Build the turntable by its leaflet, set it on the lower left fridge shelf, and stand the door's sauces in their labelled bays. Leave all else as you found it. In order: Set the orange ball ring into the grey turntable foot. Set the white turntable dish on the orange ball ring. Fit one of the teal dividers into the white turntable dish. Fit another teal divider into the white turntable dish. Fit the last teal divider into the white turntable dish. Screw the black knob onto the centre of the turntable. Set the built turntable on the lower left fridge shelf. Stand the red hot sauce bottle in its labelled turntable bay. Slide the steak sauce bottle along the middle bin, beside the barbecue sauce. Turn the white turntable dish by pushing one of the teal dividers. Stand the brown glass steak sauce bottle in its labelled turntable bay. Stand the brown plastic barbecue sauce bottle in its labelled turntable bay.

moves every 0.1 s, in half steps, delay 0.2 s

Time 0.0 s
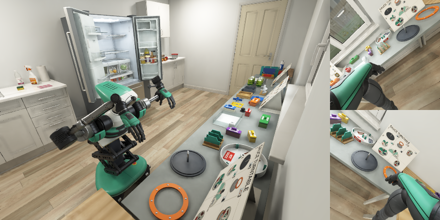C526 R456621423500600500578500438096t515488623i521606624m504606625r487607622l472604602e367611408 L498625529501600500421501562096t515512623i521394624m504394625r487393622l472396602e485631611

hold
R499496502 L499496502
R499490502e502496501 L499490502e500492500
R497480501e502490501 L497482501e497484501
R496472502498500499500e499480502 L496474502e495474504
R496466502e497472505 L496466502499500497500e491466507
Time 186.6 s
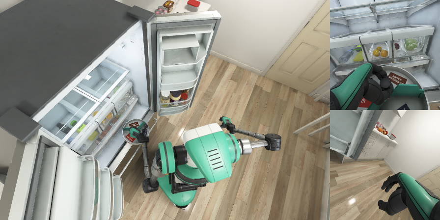C561 R648870428500599517502483598029t515525624i523569625m507569626r490540566l478539560e688769348 L449857404504584554595513473023t515472624i523433624m506436624r490457556l478458551e486834287

B525505500
B519504500
B514502500
B508501500
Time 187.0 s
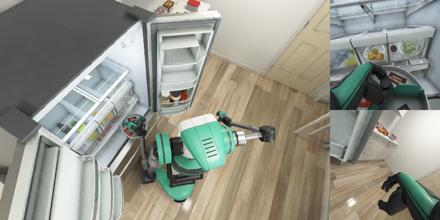C561 R643870442500599517501483599029t515525624i523569625m507569626r490540566l478539560e684769361 L444857417504584554595513473023t515472624i523433624m506436624r490457556l478458551e481834299

hold
hold
hold
hold
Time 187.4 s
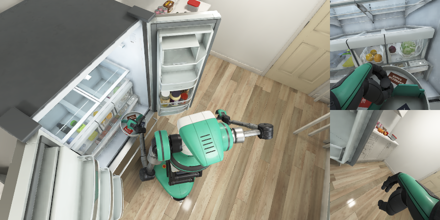C561 R641870445500599517501483599029t515525624i523569625m507569626r490540566l478539560e682769365 L443857420504584554595513473023t515472624i523433624m506436624r490457556l478458551e480834303

hold
hold
hold
hold
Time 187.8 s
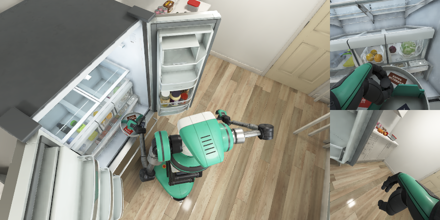C561 R642869445500598517501483598029t515525624i523569625m507569626r490540566l478539560e682769365 L443857420504584554595513473023t515472624i523433624m506436624r490457556l478458551e480834303

L500468513498500499500
L497442529497500497500
L496416546497500497500
L497404552497500497500
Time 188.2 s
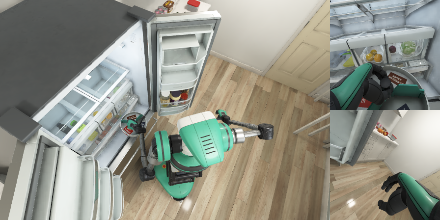C561 R642869445500598517501483598029t515525624i523569625m507569626r490540566l478539560e682769365 L443855421504584553595512473023t515472624i523433624m506436624r490457556l478458551e478834305

L499392548497500497500e442502597
L503388541497500497500e443492598
L505384532e447484596
L505382525501500498500e454478594
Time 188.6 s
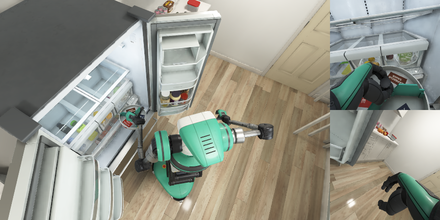C561 R642870445500598517501483598029t515525624i523569625m507569626r490540566l478539560e682769365 L442836431506586551596509472023t515472624i523433624m506436624r490457556l478458551e468837322

L506382518503498500500e457472591
L506380512e458462590
L501378506503498503500e459454585
L497378500e460446581
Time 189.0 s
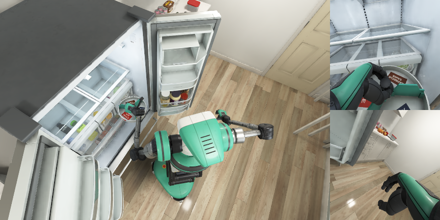C561 R642870445500598517501483598029t515525624i523569625m507569626r490540566l478539560e682769365 L443813437507586551596508472023t515472624i523433624m506436624r490457556l478458551e458832343

L492384494504498501500e463440571
L489386491504498501500e440418539
L479388485505498504500e419394498
L466390478505498504500e422390478
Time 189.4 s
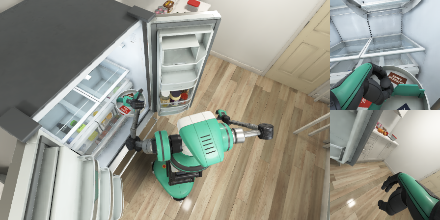C561 R642870445500598517501483598029t515525624i523569625m507569626r490540566l478539560e682769365 L442789438506585553596510474023t515472624i523433624m506436624r490457556l478458551e450821359

L448396475507496504500e438400465
L434406477507496504500e448408447
L418422480506494502500e458416435
L407438481505492504500e472432439
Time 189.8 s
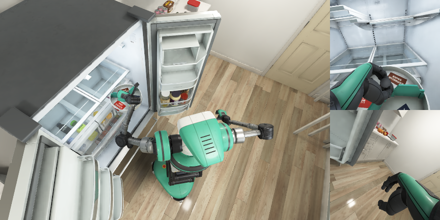C561 R642870445500598517501483598029t515525624i523569625m507569626r490540566l478539560e682769365 L433765435502583556596514477023t515472624i523433624m506436624r490457556l478458551e432794354

L398456479503488503500e486460457
L395470474503486503500e493482471
L394484468502484501500e496494476
L397490462500480503500e498498483
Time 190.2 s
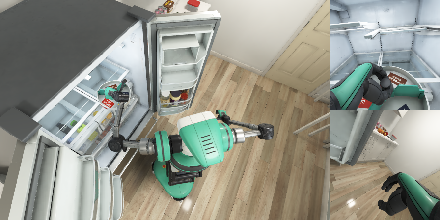C561 R642869445500598517501483598029t515525624i523569625m507569626r490540566l478539560e682769365 L414755432498582557597515482023t515472624i523433624m506436624r490457556l478458551e429785345

L396490459499478502500e499492486
L397490462496480502500e497482485
L394494465495482503500e497478485
L394500468496484505500e497480487
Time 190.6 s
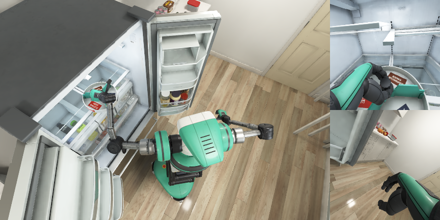C561 R641869445500598517501483598029t515525624i523569625m507569626r490540566l478539560e682769365 L391754425490582556599515495023t515472624i523433624m506436624r490457556l478458551e428783342

L397512471498486506500e500496497
L402522472498488506500
L415526475
L429520476500496503500
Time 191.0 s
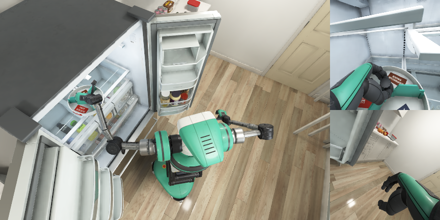C561 R641870445500598517501483598029t515525624i523569625m507569626r490540566l478539560e682769365 L368755418483583553598517506023t515472624i523433624m506436624r490457556l478458551e427780340

L440514479500496500500
L445506481500496497500
L447504480501496496500
L448502478501496496500
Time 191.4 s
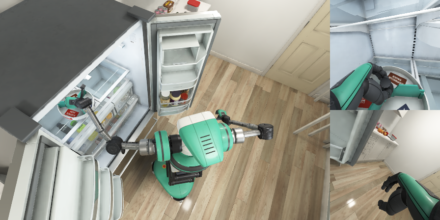C561 R641869445500598517501483598029t515525624i523569625m507569626r490540566l478539560e682769365 L351761414481584551598517509023t515472624i523433624m506436624r490457556l478458551e427779340

L453502482501498493500
L462500487499498494500
L480498496500500497500
L494494501
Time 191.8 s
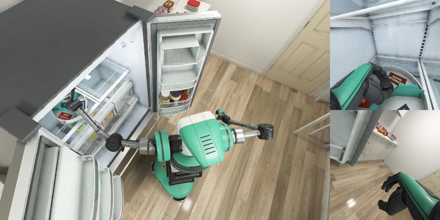C561 R641869445500598517501483598029t515525624i523569625m507569626r490540566l478539560e682769365 L339763410484584552599512511023t515472624i523433624m506436624r490457556l478458551e428774345

L503492500
hold
L506492499500498500500
hold
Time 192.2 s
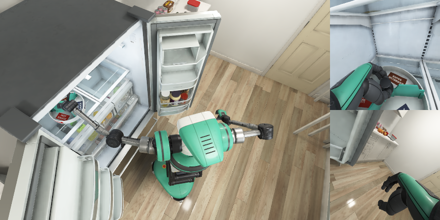C561 R641869445500598517501483598029t515525624i523569625m507569626r490540566l478539560e682769365 L336763410486585551599510511023t515472624i523433624m506436624r490457556l478458551e428772349

hold
hold
L505492497
hold
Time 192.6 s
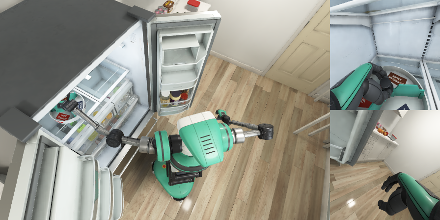C561 R641869445500598517501483598029t515525624i523569625m507569626r490540566l478539560e682769365 L336763410485585551599510512023t515472624i523433624m506436624r490457556l478458551e428772349

L505496497
L505502497
L504508498
L504508498
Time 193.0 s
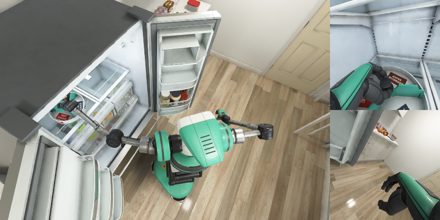C561 R641869445500598517501483598029t515525624i523569625m507569626r490540566l478539560e682769365 L336764410485585551599510512023t515472624i523433624m506436624r490457556l478458551e428773349

L504506498
L505500497
L505498497
L505496497
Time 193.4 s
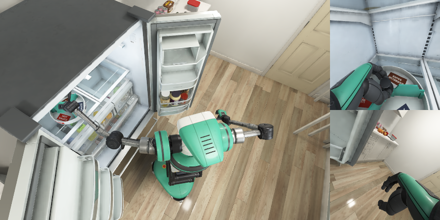C561 R641869445500598517501483598029t515525624i523569625m507569626r490540566l478539560e682769365 L335767410485585551599510512023t515472624i523433624m506436624r490457556l478458551e428774347

hold
L505494497
hold
hold
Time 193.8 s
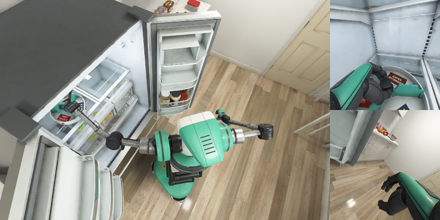C561 R641869445500598517501483598029t515525624i523569625m507569626r490540566l478539560e682769365 L336768410485585551599510512023t515472624i523433624m506436624r490457556l478458551e428775346

hold
hold
hold
L508490496
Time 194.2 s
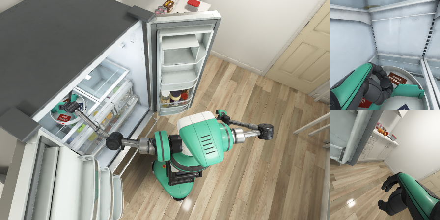C561 R641869445500598517501483598029t515525624i523569625m507569626r490540566l478539560e682769365 L336768410485585551599510512023t515472624i523433624m506436624r490457556l478458551e428775346

hold
hold
L505492497499500502500
hold
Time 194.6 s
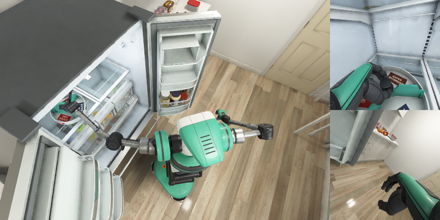C561 R641869445500598517501483598029t515525624i523569625m507569626r490540566l478539560e682769365 L336768410486585551599510512023t515472624i523433624m506436624r490457556l478458551e428775345

hold
hold
L504496498
L504498498
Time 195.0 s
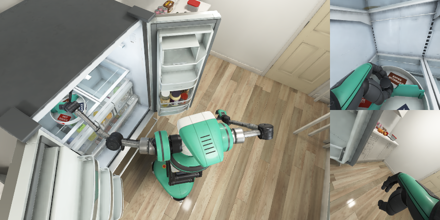C561 R641869445500598517501483598029t515525624i523569625m507569626r490540566l478539560e682769365 L336768409485585551599510512023t515472624i523433624m506436624r490457556l478458551e428775345

L505498497
L505496497
hold
hold
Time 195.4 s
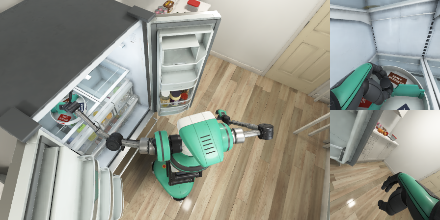C561 R641869445500598517501483598029t515525624i523569625m507569626r490540566l478539560e682769365 L336769409485585551599510512023t515472624i523433624m506436624r490457556l478458551e428775345

hold
Lt503476492i499510497
L504500498t501488497i500505499m500505498
Lt500501500i499500500m500501500
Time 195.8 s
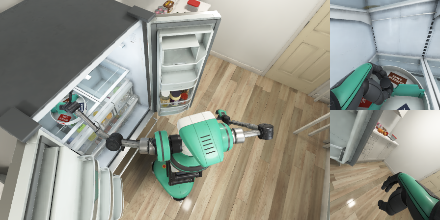C561 R641869445500598517501483598029t515525624i523569625m507569626r490540566l478539560e682769365 L336769409485585551599510512023t515472624i523433624m506436624r490457556l478458551e427775344

Li500499500m500499500
L503500500t500502500i500499500m500499500
Lt500502500i500499500m500498500
Lt500504500i500498500m500497500
Lt500510500i500492500m500491500r500500503l500501501
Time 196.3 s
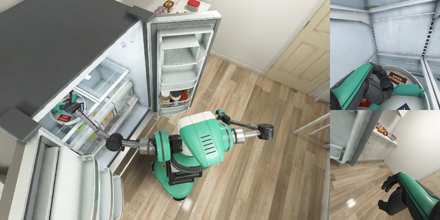C561 R642869445500598517501483598029t515525624i523569625m507569626r490540566l478539560e682769365 L336769409485585551599511512027t515473624i524430625m506434625r490457556l478458551e427775344

Lt500507500i500490500m500490500r500502506l501502505
Li500494501m500490501r500501504l500501504
Lt500501501i500500501m500493501r500503504l501501506
L501492496i500504500r500502504
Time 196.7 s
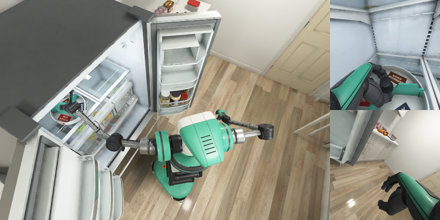C561 R642870445500598517501483598029t515525624i523569625m507569626r490540566l478539560e682769365 L337769409485585551599510512042t515481624i524423625m506426624r490458559l478460553e427776344

L503480490500500503500l501501504
L504472485501500506500m500501500r500500502
L507472488501500508500m500504500r500499501l500500501
L512474494501500511500
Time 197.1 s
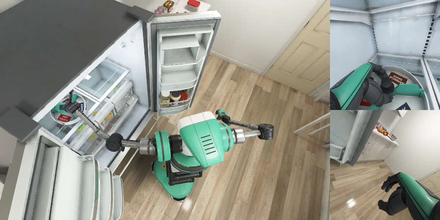C561 R642870445500598517501483598029t515525624i523569625m507569626r490540566l478539560e682769365 L337767408484585551599511512046t515483625i524424625m506420625r490460565l479461559e427775343

L517478504501498514500r500500501
L531480522502498517500m500501500
L547482538504498521500
L565488556507496523500
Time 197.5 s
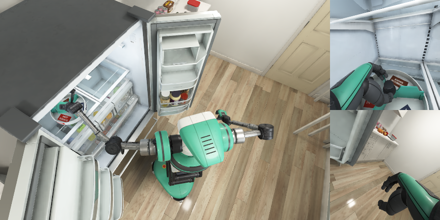C561 R642869445500598517501483598029t515525624i523569625m507569626r490540566l478539560e682769365 L339762406477583552597519513044t515482625i524424625m506423625r490460566l479461560e427775338

L583492575507494526500
L597492597506492528500
L602494609504490529500
L597496615505488532500e508510560
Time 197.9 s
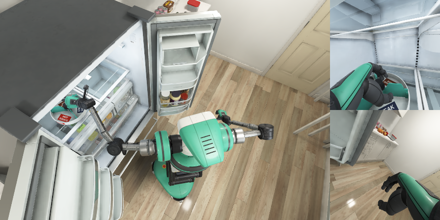C561 R642869445500598517501483598029t515525624i523569625m507569626r490540566l478539560e682769365 L351759417462575554592535517044t515483625i524424625m506424625r490460566l479461560e428785340

L591498623501486537500e522530600
L584496628500486538500
L578494620498488537500
L570494601499490533500
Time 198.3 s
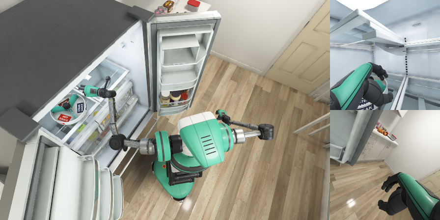C561 R642869444500598517501483598029t515525624i523569625m507569626r490540566l478539560e682769365 L372756441440561551579556526044t515483625i524424625m506424625r490460566l479461560e430789352

L565498579502492530500
L563502559504496527500
L567506544507498523500
L568508527510502519500e516514515
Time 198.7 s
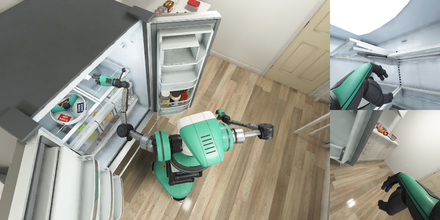C561 R642870445500598517501483598029t515525624i523569625m507569626r490540566l478539560e682769365 L388753464422544546560573532044t515483625i524424625m506424625r490460566l479461560e440793373

L567512513513504516500e507516501
L568514496516508515500e499522486
L572518481518510512500e495528475
L553512479514508509500
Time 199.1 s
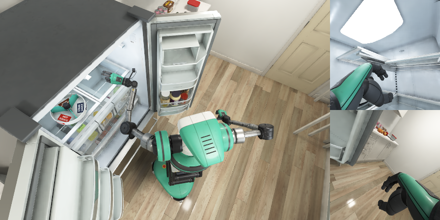C561 R642869445500598517501483598029t515525624i523569625m507569626r490540566l478539560e682769365 L403754470417528549549579537044t515483625i524424625m506424625r490460566l479461560e443796377

L524504489507504504500
hold
hold
hold
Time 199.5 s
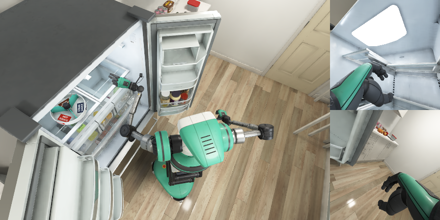C561 R642869445500598517501483598029t515525624i523569625m507569626r490540566l478539560e682769365 L414756467419517556546578543044t515483625i524424625m506424625r490460566l479461560e443800373

L498500499
L509502492502502501500
L544512469512510504500
L580524444525518507500
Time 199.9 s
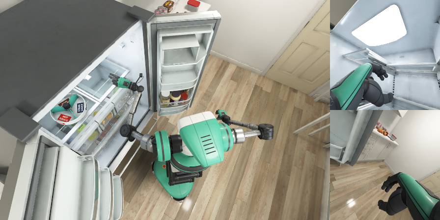C561 R642869445500598517501483598029t515525624i523569625m507569626r490540566l478539560e682769365 L414756467419517556546578543044t515483625i524424625m506424625r490460566l479461560e443800373

L604534423534524509500
L618538413539528509500e485522433
L616540414539528509500e496526442
L608536421535526508500e518552450
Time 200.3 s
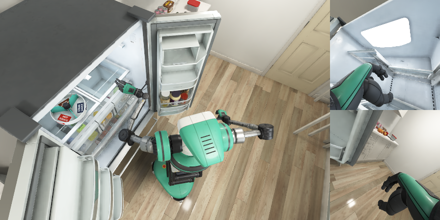C561 R642870445500598517501483598029t515525624i523569625m507569626r490540566l478539560e682769365 L428761457426504567548573549044t515483625i524424625m506424625r490460566l479461560e440805363

L594534435529522506500e537574458
L583528449524520502500e534560471
L580526459518518500500e523534488
L582524466515518497500e521526499
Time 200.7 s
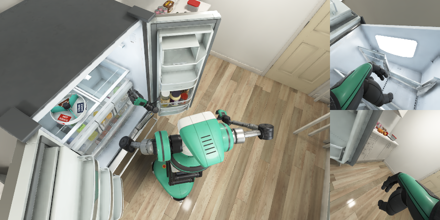C561 R642870445500598517501483598029t515525624i523569625m507569626r490540566l478539560e682769365 L452768440440483578555562556044t515483625i524424625m506424625r490460566l479461560e443815352

L583524474511520493500
L588524484506522489500
L599526493500524484500
L608528503494526479500e570548534
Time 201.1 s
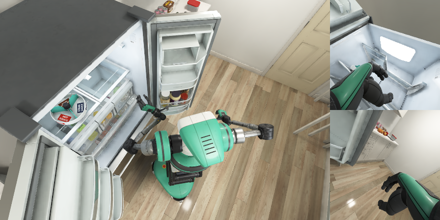C561 R642869445500598517501483598029t515525624i523569625m507569626r490540566l478539560e682769365 L469773432450475583564554554044t515483625i524424625m506424625r490460566l479461560e448822351

L614526515487528474500e586548544
L618526526481530469500e599544547
L626528533475532467500e613538548
L635528537472534464500e624528544
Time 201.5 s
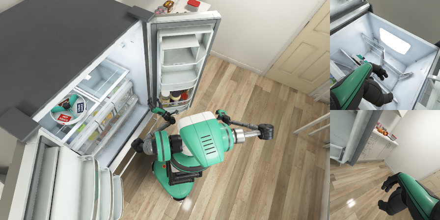C561 R642870445500598517501483598029t515525624i523569625m507569626r490540566l478539560e682769365 L495779433466487593583543536044t515483625i524424625m506424625r490460566l479461560e469835360

L638530540472536462500e627520537
L636530541473536463500e621508526
L626530538474534466500e604498521
L610524533478530470500e570484534
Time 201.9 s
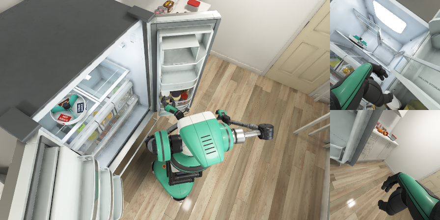C561 R642869445500598517501483598029t515525624i523569625m507569626r490540566l478539560e682769365 L521785440486509599596526511044t515483625i524424625m506424625r490460566l479461560e489838367

L585518525483522476500e538478542
L557514518487516484500e518480535
L530508511492510491500e504484524
L512502504e495490516
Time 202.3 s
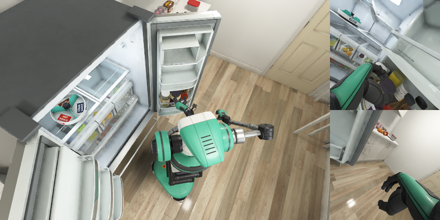C561 R642870445500598517501483598029t515525624i523569625m507569626r490540566l478539560e682769365 L545790446510524596599505488044t515483625i524424625m506424625r490460566l479461560e505836373

L502500501498502499500e495494509
hold
hold
hold
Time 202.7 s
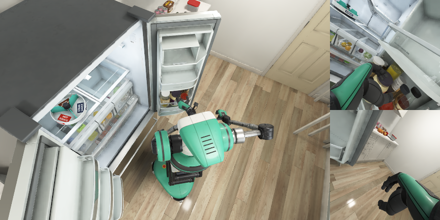C561 R642869445500598517501483598029t515525624i523569625m507569626r490540566l478539560e682769365 L550791448515527595599500484044t515483625i524424625m506424625r490460566l479461560e505834377

hold
hold
L496500499
L494500501
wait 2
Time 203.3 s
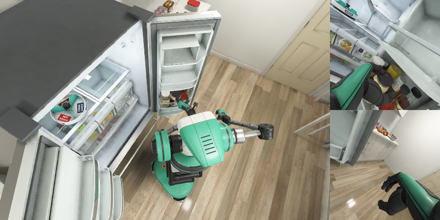C561 R642869445500598517501483598029t515525624i523569625m507569626r490540566l478539560e682769365 L549791448516528595599500484044t515483625i524424625m506424625r490460566l479461560e505834377

L502502504
L508504522e495490516
L514504543503502500500e489476535
L517506555e486466545
